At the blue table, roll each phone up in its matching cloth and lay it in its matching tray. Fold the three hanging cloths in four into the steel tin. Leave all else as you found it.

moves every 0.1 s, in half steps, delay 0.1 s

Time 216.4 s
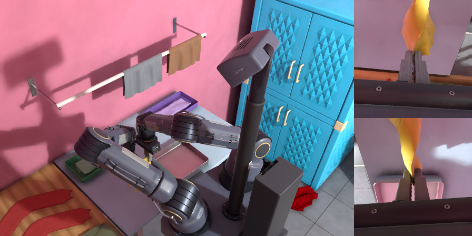C540 R473800530501600500427501569004e511701475 L453800509500600500573500431002e439695448

hold
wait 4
Le493510498
Le483524490
Le475536484
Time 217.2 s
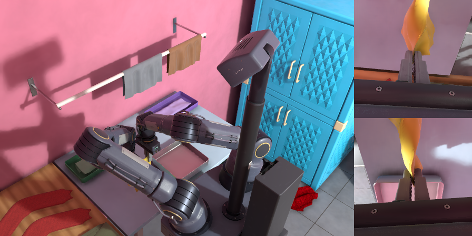C540 R473800530500600500427501569004e511701475 L453800509500600499573500431002e437697447

Le473542482
L502498501e473544484
R506498507 L504498507
R508496514501502502500 L506496515
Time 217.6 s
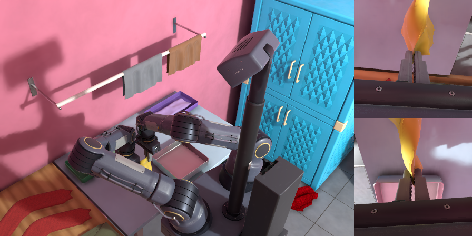C540 R473800530501600500427501569004e511701475 L453800509500600499573499432002e432705444

R511490532 L509492533501502502500
R513486548502502501500 L513488548503502503500
R515486564503502503500 L517486564503502503500
R518486570503502503500 L517486572503504503500
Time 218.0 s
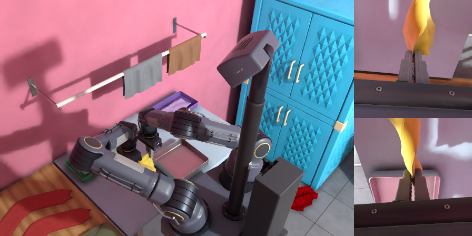C540 R475798538499600501428499570004e510699481 L454798517499600501572501431002e434705452

R521486573503502503500 L520488575503504503500
R522488575503504503500 L521490577505502503500
R522494575505504503500 L520492575503502503500
R522496577505502503500 L521496577503502503500
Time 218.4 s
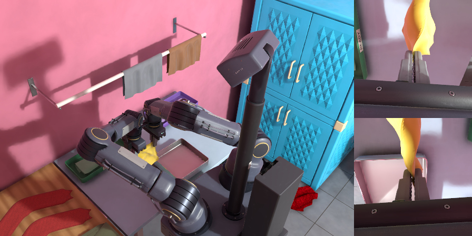C540 R479796555497600503430496571004e509698492 L458796534497600503571504429002e437708466

R523496579503502503500 L522498581503502503500e524528566
R524498583 L523500585503504503500e526534568
R525502586502502501500 L524502589
R524504585503504503500 L523502585503502503500
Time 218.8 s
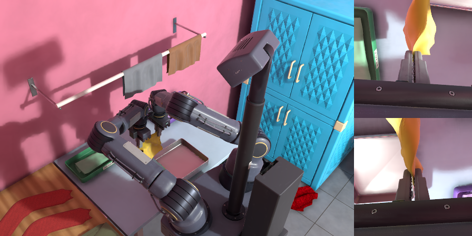C540 R484796572496600504431494572004e507699506 L462796552496600504569506428002e444715481

R525504578503504503500 L523504579505502503500
R525504572 L523504572
R526506557502502501500 L522508560502502501500
R524510543503502503500 L522512546503504503500
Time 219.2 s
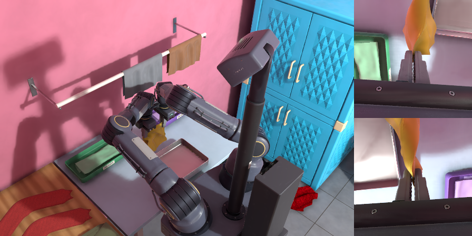C540 R489797589495600506432492573004e508702519 L467797569495600505568508427002e453720493

R523522533503502503500 L523522533
R524534527502502501500 L522534527
R519538516502502501500 L517538518502500501500e513536517
R513530503 L514530505505500503500e503524510
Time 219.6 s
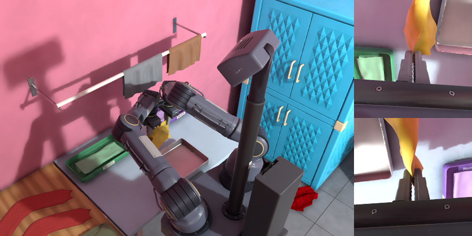C540 R494803597493599507434490574004e508705526 L472803577493600506567509426002e458726499

R519520485502500501500 L517520485
R527514470505500503500 L527514470502502501500
R533510462 L533510462503502503500
R537510459502500501500 L537512459503500503500
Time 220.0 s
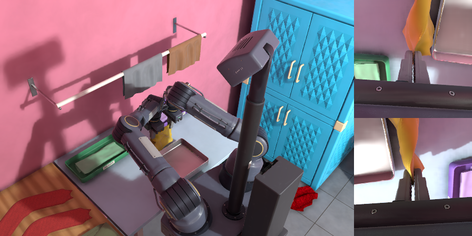C540 R499808593491599510434487574004e509703523 L476808574492599509566512426002e457724498

R537514461503500503500 L537512459
R534514464503500503500 L533514462502500501500
R531516467503500503500 L531516467505500503500
R530518465505500505500 L533518467505500505500e499494498
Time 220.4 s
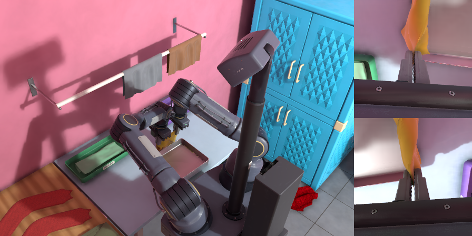C540 R506811585489599511434484574004e512698522 L484811565490599511566515426002e456721496

R531518467505500505500e512484507 L531516467505500505500e502496499
R531518467505500505500 L531518467505500505500e504494501
R527518470505500505500 L527518470505500505500
R526518472505500505500 L527520470503500505500
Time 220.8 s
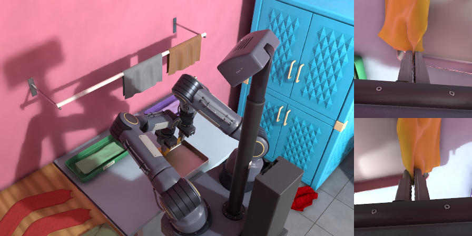C540 R512816578486598515435479573004e515693525 L490815559486598515565521427002e457719496

R526520472505500505500 L526520472503500505500
R524520473505500505500 L524520475505500505500
R524522475503500503500 L522520473505500503500
R522522473503500505500 L522522473505500503500
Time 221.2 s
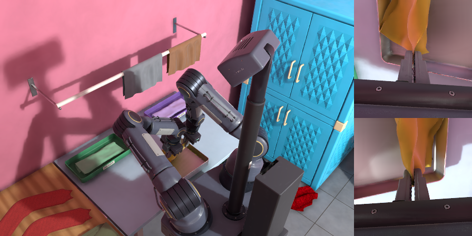C540 R518820573483597519436474572004e516694528 L496820553483597519565526428002e460718498

R521520476505500505500 L521522476505500505500
R519520478507500504500 L521520478505500505500e514510513
R520520480505500505500 L520520480503500505500e509516512
R520520480505500505500 L519520478503500503500e511512511
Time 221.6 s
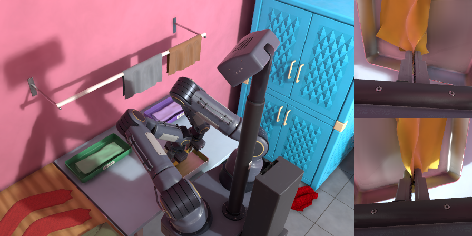C540 R522825568480595522436470571004e508703523 L500825548480595522564530429002e463720501

R518520481 L517518479505500503500e513508511
R518518481505500503500 L518518481505500505500
R516518481505500505500 L518518483
R516518483503500505500 L516518481503500503500
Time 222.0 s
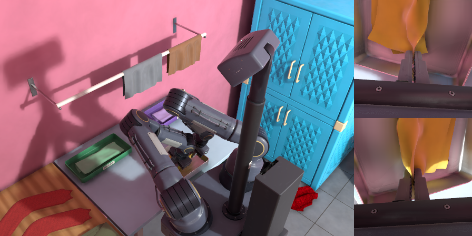C540 R526830564478594526437466570004e503713518 L504830544477594525563534430002e466722503

R512516484503500503500 L514516484505500503500e504518507
R513514486503500503500 L513514486e502524506
R508508490 L508510490502500501500e501516504
R507504494 L505506495e503510503
